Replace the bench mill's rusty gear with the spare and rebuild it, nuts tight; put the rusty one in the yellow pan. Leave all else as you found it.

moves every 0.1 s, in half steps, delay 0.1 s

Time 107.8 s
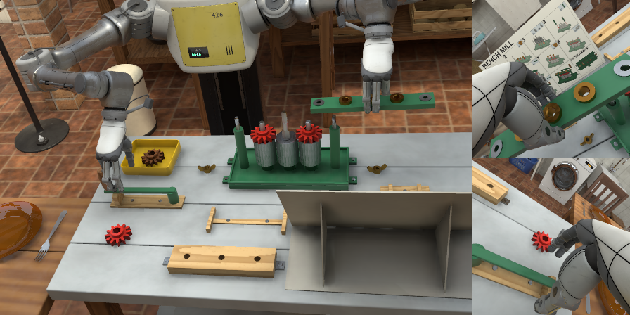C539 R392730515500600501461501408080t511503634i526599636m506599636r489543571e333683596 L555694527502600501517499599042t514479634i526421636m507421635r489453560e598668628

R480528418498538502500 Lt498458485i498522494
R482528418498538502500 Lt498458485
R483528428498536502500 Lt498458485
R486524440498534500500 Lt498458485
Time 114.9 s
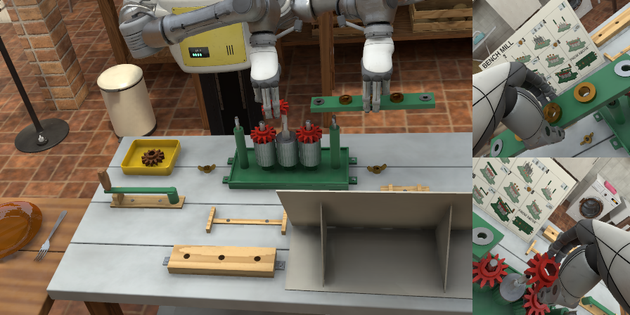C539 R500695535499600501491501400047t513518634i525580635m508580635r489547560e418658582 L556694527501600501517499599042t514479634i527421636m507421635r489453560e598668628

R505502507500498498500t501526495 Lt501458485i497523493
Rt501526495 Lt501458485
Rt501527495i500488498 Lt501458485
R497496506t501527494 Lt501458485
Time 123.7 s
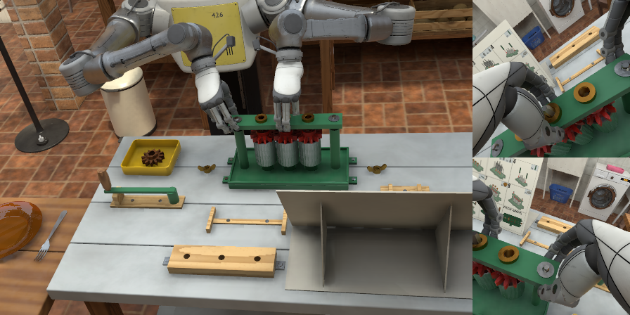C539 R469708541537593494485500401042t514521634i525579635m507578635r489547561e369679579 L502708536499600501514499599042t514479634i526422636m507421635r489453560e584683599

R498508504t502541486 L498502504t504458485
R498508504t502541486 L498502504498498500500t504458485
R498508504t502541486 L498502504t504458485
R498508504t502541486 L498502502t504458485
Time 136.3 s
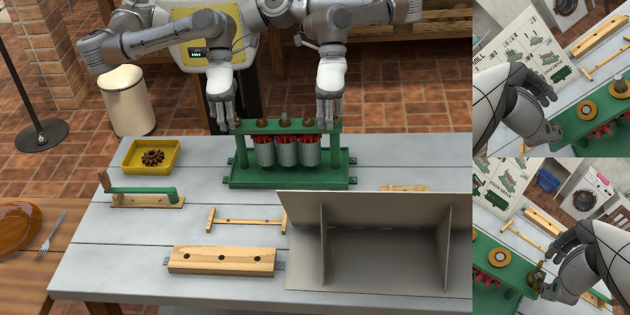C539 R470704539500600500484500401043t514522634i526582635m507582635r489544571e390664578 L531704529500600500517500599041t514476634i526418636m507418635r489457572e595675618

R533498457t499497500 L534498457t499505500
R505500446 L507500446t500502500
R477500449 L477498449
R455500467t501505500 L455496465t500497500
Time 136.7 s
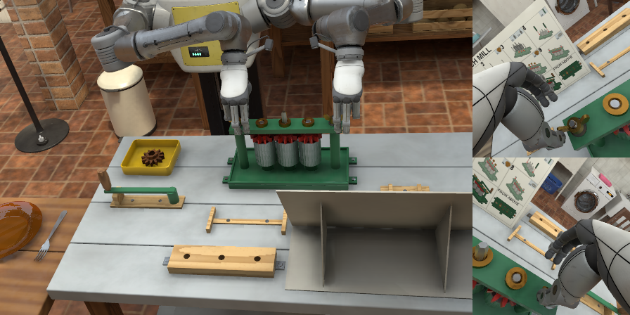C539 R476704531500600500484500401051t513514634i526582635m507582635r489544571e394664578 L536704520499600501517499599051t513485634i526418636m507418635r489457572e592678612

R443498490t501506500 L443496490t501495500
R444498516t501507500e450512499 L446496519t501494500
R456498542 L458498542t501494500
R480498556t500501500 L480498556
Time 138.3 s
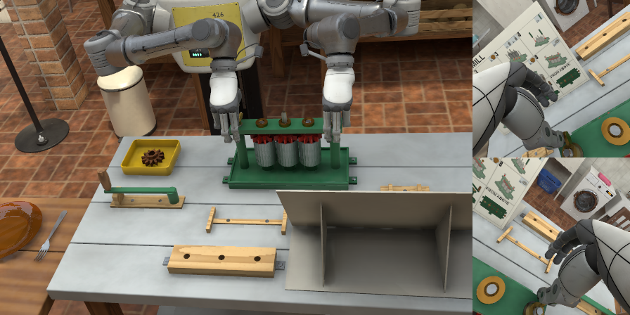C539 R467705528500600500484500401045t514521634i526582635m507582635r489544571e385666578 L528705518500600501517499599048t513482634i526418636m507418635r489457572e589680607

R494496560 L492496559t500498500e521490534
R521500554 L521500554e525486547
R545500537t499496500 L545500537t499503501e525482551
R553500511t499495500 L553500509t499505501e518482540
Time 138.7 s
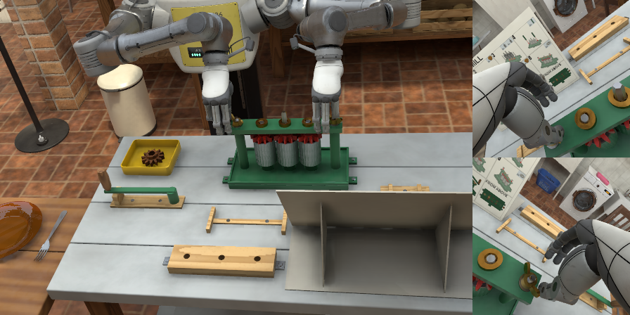C539 R469705539500600500484500401041t514524634i526582635m507582635r489544571e387665578 L529705529500600500517500599041t514475633i526418636m507418635r489457572e594676616

R550500483t499494500 L550500483t499506501e507494515
R534498463 L536498463t499506500e495508487
R513498455 L515498455e486522464
R492500459t500502500 L494498459e480520458
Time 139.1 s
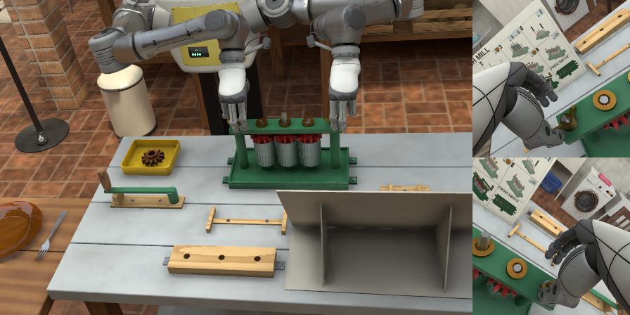C539 R476705534499600500484500401050t513516634i526582635m507582635r489544571e395664577 L537705524500600500517500599050t513484634i526418636m507418635r489457572e594677616

R481500470t501504500 L481498470t500497500e480520460
R476498481t501507500 L478496480t501494500e483514468
R477498488t501509500 L477498488t501491500
R479500492t502511500 L481498494t502488500
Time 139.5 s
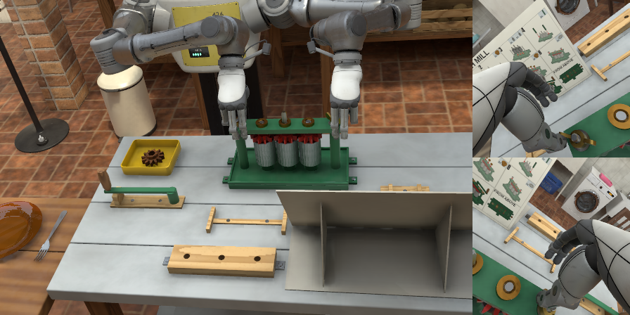C539 R475705529500600500484500401054t512512634i526582635m507582635r489544571e393665577 L535705518500600501517499599056t512490634i526418636m507418635r489457572e591679610

R481500494t502513500 Lt502486500
Rt502515499 Lt503484499
Rt503515499 Lt503484499
Rt503516499 Lt503482499
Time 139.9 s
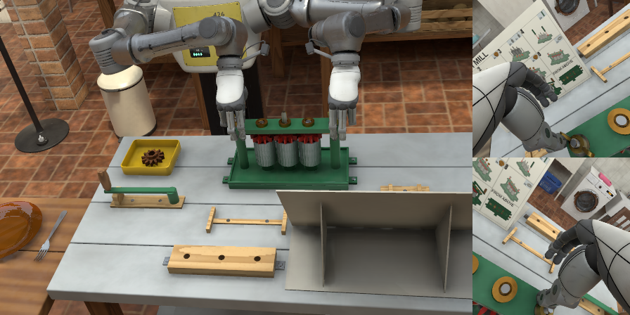C539 R474705529500600500483500401052t512513634i526582635m507582635r489544571e393665577 L534705518500600500517500599055t512489634i526418636m507418635r489457572e591679609

R484500494t503517498 L488498499t503481498
Rt503518498 Lt504479498
Rt503519498 Lt504479498
Rt503519498 Lt504478497
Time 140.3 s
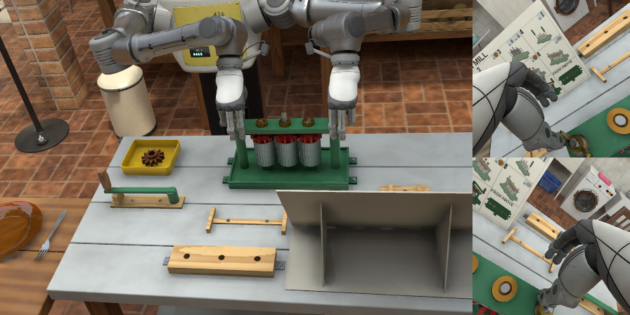C539 R474705529500600500483500401051t513515634i526582635m507582635r489544571e393665577 L534705518500600500517500598053t512487634i526418636m507418635r489457572e591679609

R490500495t504520497 L492498499t504477497
R498500498t504521497 L502498504t504476497
R508498503t504521497 L509496509t504476496
R511494507t503519497 L515492512t504478496
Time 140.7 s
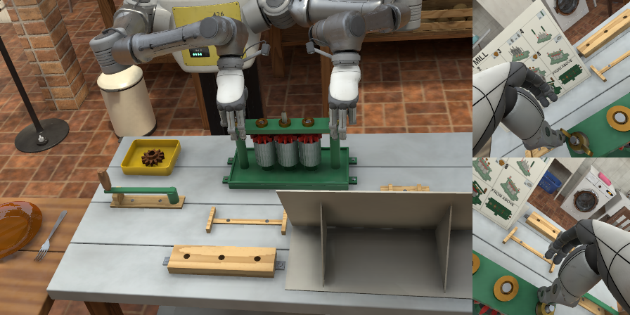C539 R475705529500600500483500401042t514524634i526582635m507582635r489544571e394665577 L535705519500600500518500598045t514479634i526418636m507418635r489457572e592679611

R511486509 L511484511
R507474509t499496501 L503472508t502489498
R489466505t498486502 L500462520t498508502
R466464501t497485502 L500456544t497516503
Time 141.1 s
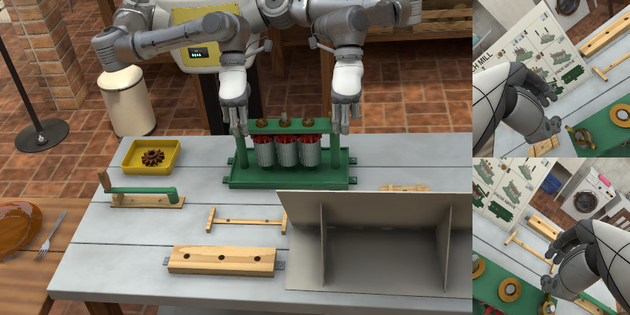C539 R475701530500600500483500401035t515530633i526582635m507582635r489544571e395662578 L537700521500600500517500599029t516464631i526418636m507418635r489457572e593676614

R440480498t498490501 L497460554t497516503
R414508493 L495472548t498510501
R401534488 L495486530
R399546486e411540503
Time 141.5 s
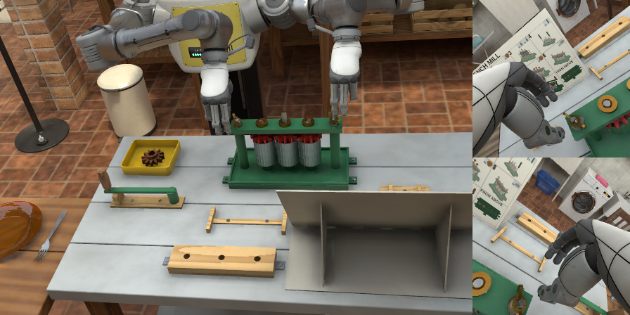C539 R457703528500600500484500401045t514521634i526582635m507582635r489544571e380664579 L536694530500600500517500599046t514480634i526418636m507418635r489457572e595671620

R403546488t500499500e415542507
R403546490e414540513
R402546492 L500498504
R401546490
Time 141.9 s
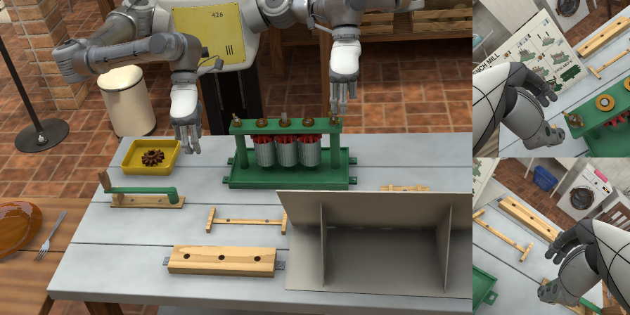C539 R437713525500600500484500401046t514520634i526582635m507582635r489544571e361671581 L537695530500600500517500599046t514480634i526418636m507418635r489457572e595671621

R401546488
R401546488
R401546490
R403546490
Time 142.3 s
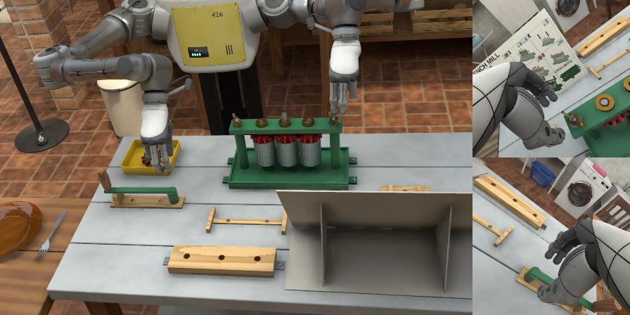C539 R416723522500600500484500401046t514520634i526582635m507582635r489544571e345677589 L537695530500600500517500599046t514480634i526418636m507418635r489457572e596671621

R406544491
R410542491
R426534493e459528528
R450522495
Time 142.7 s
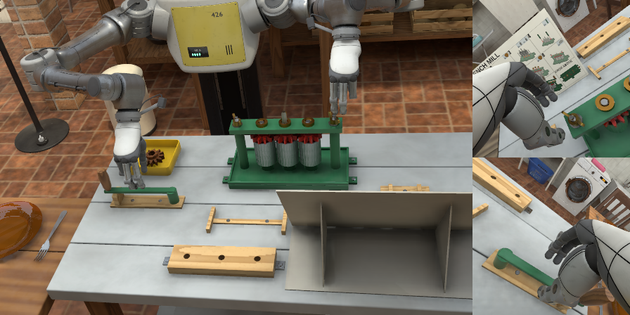C539 R400732520500600500484500401046t514520634i526582635m507582635r489544571e333683596 L536695530500600500517500599046t514480634i526418636m507418635r489457572e596671621

R474512499
R488502501
hold
hold
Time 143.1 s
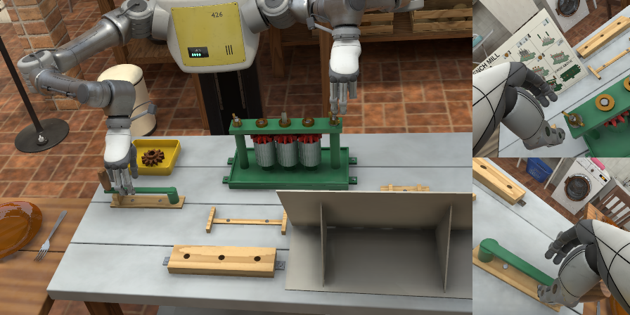C539 R397732520500600500484500401046t514520634i526582635m507582635r489544571e330684598 L537695530500600500517500599046t514480634i526418636m507418635r489457572e596671621

hold
R502510502t500503500i500497500m500497500
R504522504500500502500t501506500i500494500m500493500
R502528504t502509500i500491500m500490500
R500524502t502510500i500489500m500489500
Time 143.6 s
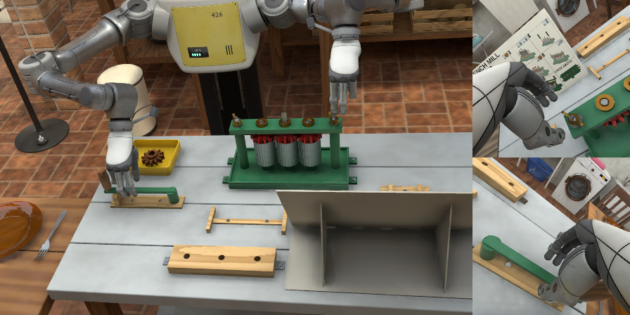C539 R398736520499600500484500401035t514525634i526576635m507576635r489544571e331686598 L537695530500600500517500599046t514480634i526418636m507418635r489457572e595671621

R500514502t502510500i500489500m500489500
Rt501509500i499490500m500495500
Rt501507500i499496500m500495500
Rt500498500i499500500m500499500
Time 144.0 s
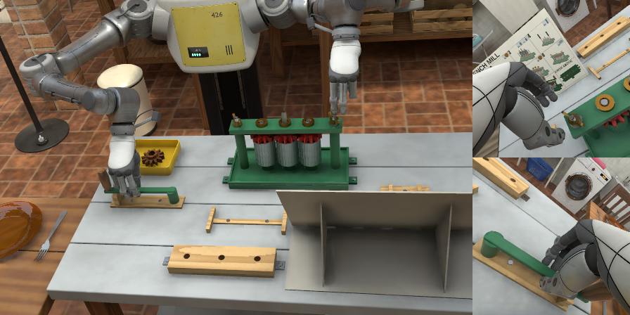C539 R398738520499600500484500401016t516534634i525566636m507566636r489544571e331687597 L537695530500600500517500599046t514480634i526418636m507418635r489457572e595671621

Rt500507497i499495498m500495498r500500499
R498500502t501518493i499490496m499491495r500500497
Rt503527490i498487495m499487494
Rt502525491r500500497
R498496502t502525490i498488496r500500497
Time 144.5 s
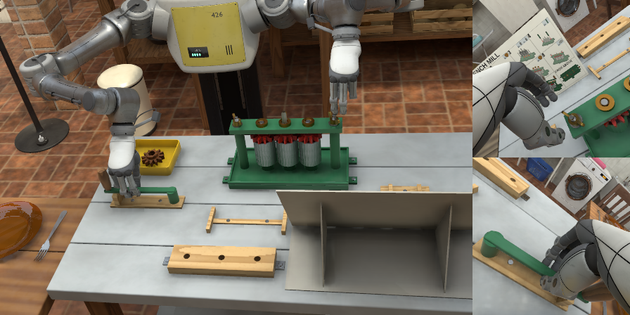C539 R398739520499600500484500401013t516536633i525564635m506564634r489544568e331687598 L537695530500600500517500599046t514480634i526418636m507418635r489457572e595671621

R498488502t502525490r500500497
R498476502t502525490r500501497
R500466504t502524490i498487495r500501497
R506460505t501524490r500501497
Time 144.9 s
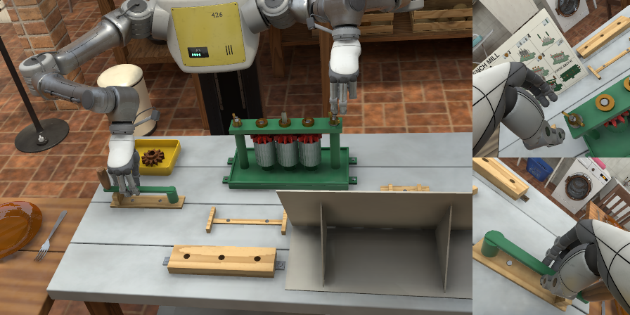C539 R398736520499600500484500401012t516536633i526565635m506565635r489544564e331685598 L537695530500600500517500599046t514480634i526418636m507418635r489457572e596671621

R516446506t501524491r500501497
R525432509t501524491
R537414512t501524490r500501498
R543404514500502500500t501524490r500501499
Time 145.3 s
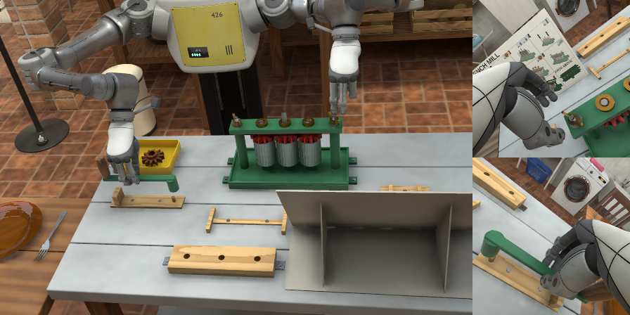C539 R403722521499600500484500401012t516536633i526565635m506565635r489546561e334678595 L537695530500600500517500599046t514480634i526418636m507418635r489457572e596671621

R551402517t501524491
R558408518t501524491
R570420521t501524491
R582434524498500498500t501524491
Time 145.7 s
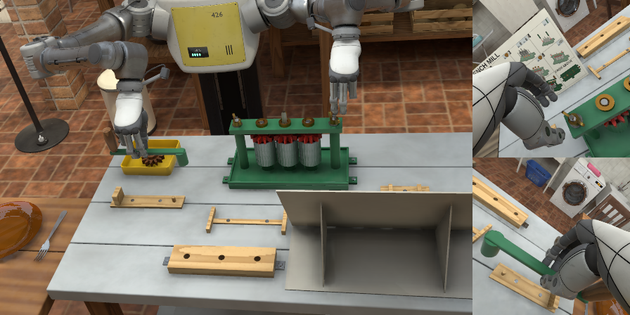C539 R414705524499600500483500401012t516536633i526565635m506565635r489547560e344667591 L537695530500600500517500599046t514480634i526418636m507418635r489457572e595671621

R592450527t501524491
R596462528t501524491e578480468
R600468528t501524491
R600470528t500524491
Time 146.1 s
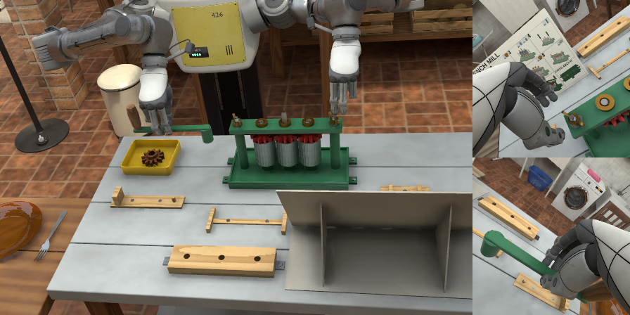C539 R436695530500600499483499401013t516536633i526565635m506565635r489547560e359661585 L537695530500600500517500599046t514480634i526418636m507418635r489457572e595671621

R601470530500502498500t500524491
R599472530t500524491
R599472530t500524491
R599472530t500524491
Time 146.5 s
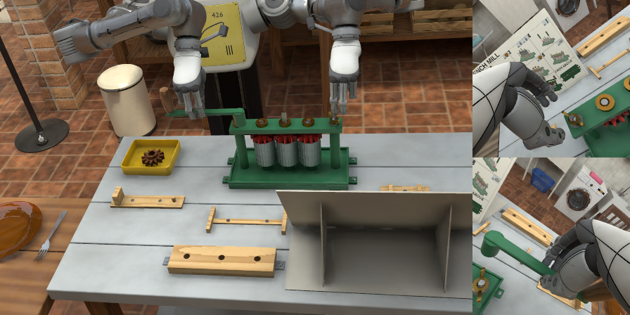C539 R458689536500600500482500402013t516536633i526565635m506565635r489547560e378655581 L537695530500600500517500599046t514480634i526418636m507418635r489457572e595671621

R593476530t500524491
R584484527t500524491e580470506
R558498518t500524491e556480506
R531506511t500524491
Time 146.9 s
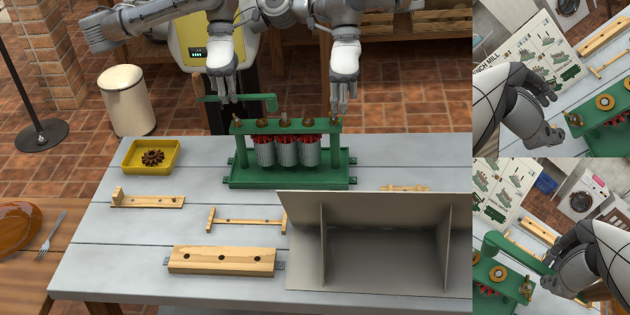C539 R475686540500600500482500402013t516536633i526564635m506565635r489547560e395649582 L537695530500600500517500599046t514480634i526418636m507418635r489457572e595671621

R510508505498500498500t500524491
Rt500524491
Rt500524491
Rt499524491
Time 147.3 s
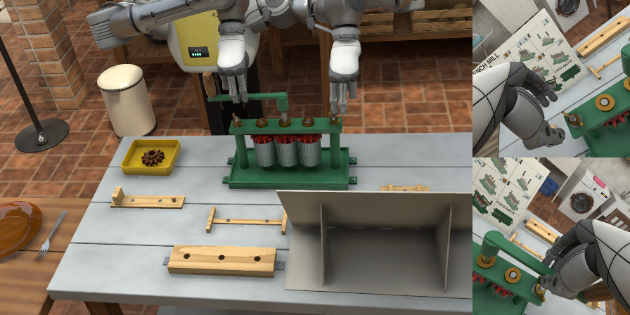C539 R477688540501600499482499402013t516536633i526564635m506565635r489547560e396650582 L536695530500600500517500599046t514480634i526418636m507418635r489457572e595671621

Rt499524491
Rt499524491
R498498502500500502500t499524491
R498502500502498504500t499524491
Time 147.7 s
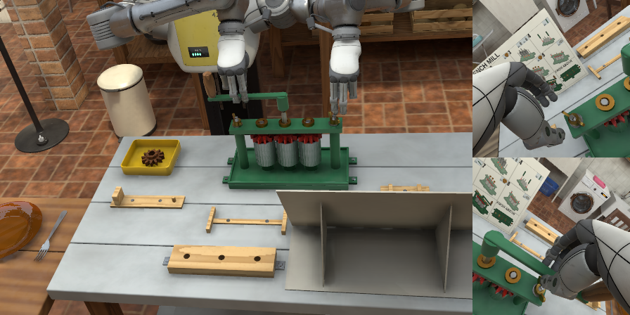C539 R477688540501600499482499402013t516536633i526564635m506564635r489547560e396650582 L537695530500600500517500599046t514480634i526418636m507418635r489457572e595671621

R498508500502496504500t499524491
R498514502t499524491
R498518502t499524491
R498516502t499524491
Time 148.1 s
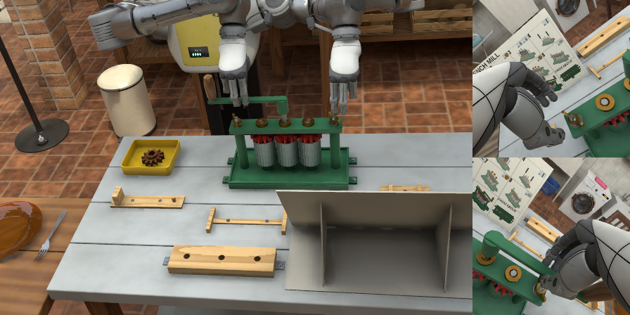C539 R477692540499600500483499401013t516536633i526564635m506564635r489547560e396651581 L537695530500600500517500599046t514480634i526418636m507418635r489457572e595671621

R498512504t499524491i498488496
Rt499524491
Rt499524491
Rt498524490
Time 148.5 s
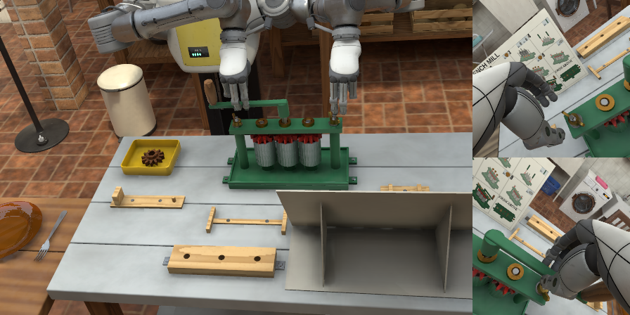C539 R477693540499600500483499401013t516536633i526565635m506565635r489547560e396652581 L537695530500600500517500599046t514480634i526418636m507418635r489457572e595671621

Rt498524490
Rt498524490
Rt498524491
Rt498523491i498487495
Rt498523491
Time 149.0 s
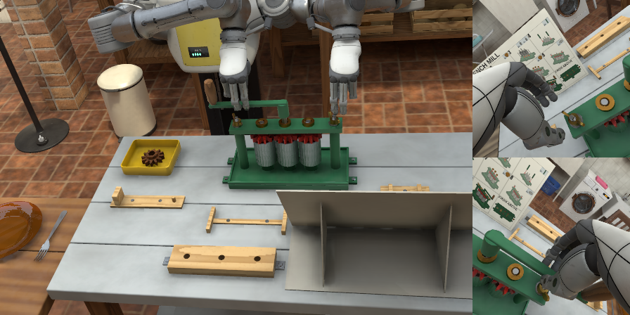C539 R477693540499600500483499401012t516536633i526565635m506565635r489547560e396652581 L537695530500600500517500599046t514480634i526418636m507418635r489457572e595671621

Rt498523491
Rt498524491
Rt498524491
Rt498524491
R500502504498500504500t498524491
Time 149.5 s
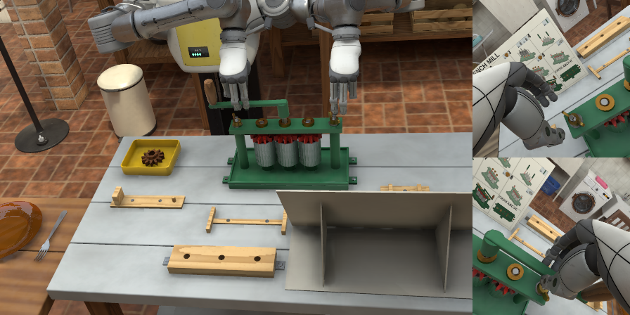C539 R477693540499600500483499401013t516536633i526564635m506565635r489547560e396652581 L537695530500600500517500599046t514480634i526418636m507418635r489457572e595671621

R500506502497500508500t498524491
R502510502499500508500t497524491
R500512502499500506500t497524491i498488496
R498514504t497524491
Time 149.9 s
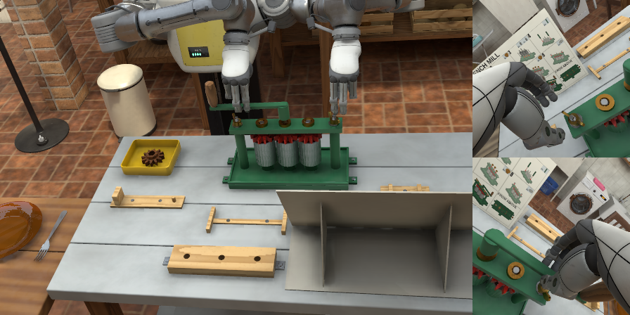C539 R478695540494600499483498401013t516536633i526564635m506564635r489547560e398652581 L537695530500600500517500599046t514480634i526418636m507418635r489457572e595671621

R498514504t497524491
Rt497524490
Rt497524490
Rt497524490
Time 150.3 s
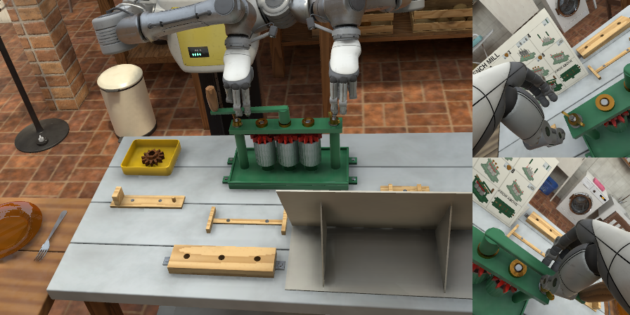C539 R477698540493600498483497401012t516536633i526564635m506565635r489547560e398653580 L537695530500600500517500599046t514480634i526418636m507418635r489457572e595671621

Rt497524491
R498498502t497518494i498491497m500491496 L498494504t500502500i500499500m500499500
Rt499506498i499497499m500497499 L498482504t499505500i500495500m500495500
Rt500499500i500501500m500501500 L500464504t499508500i500492500m500492500
R498494504 L503438512t498510500i500490500m500490500
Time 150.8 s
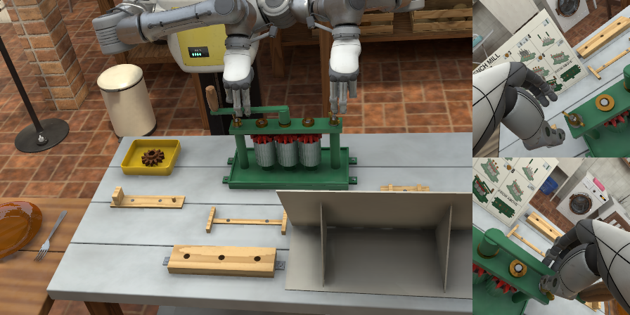C539 R477698540493600498483497401014t516535633i526565635m507565635r489547560e398653580 L537693530500600500517500599052t513483634i526415636m507415635r489457572e595670620

R498492504i500501500m500501500 L506418525
R498484504t500500499i500501500m500501500 L512410543
R498474504t500498500i500503500m500503500 L516416556
R499454506t499493500i500507500m500507500r500499503 L515434550
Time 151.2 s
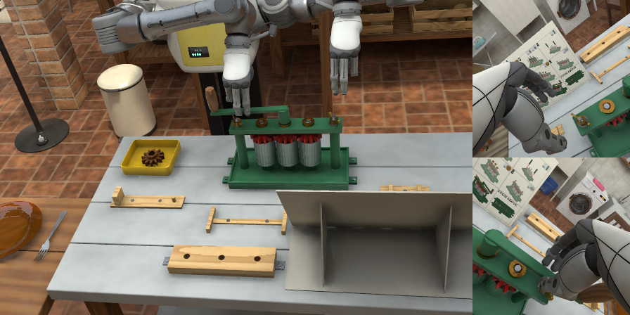C539 R477695540493600499483497401017t516534633i526567635m506567635r489547560e398652581 L539674538500600500517500599068t512491634i526407636m507407635r489457572e595663624

R499436510500500498500t498490501i500510500m500510500r500499506 L511458533
R502422524501500494500t498488501i500512500m500512500r500499506e502454518 L504480517
R502418540501500492500t498488501i500512500m500512500r500499506e499442526 L499492506
R503422549501500494500t498488500i500512500m500512500r500499505e499442528
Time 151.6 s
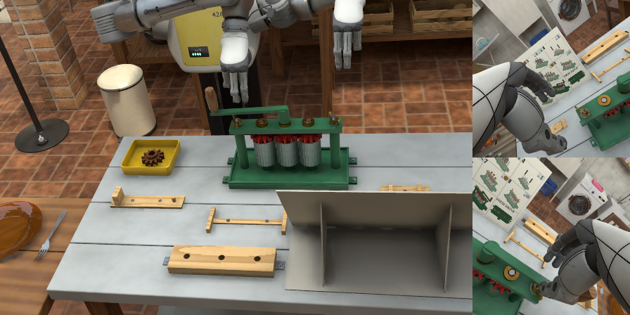C539 R478682543496600499483498401040t514523634i526578635m507578635r489545566e398642585 L541669542500600500517500599069t512492634i526407636m507407635r489457572e596661627

R503432547503500494500t498488500i500511500m500511500r500498504e503444528
R504452537t498491500i500510500m500510500e502458522
R502470524m500506500
R499486512500500498500r500500501
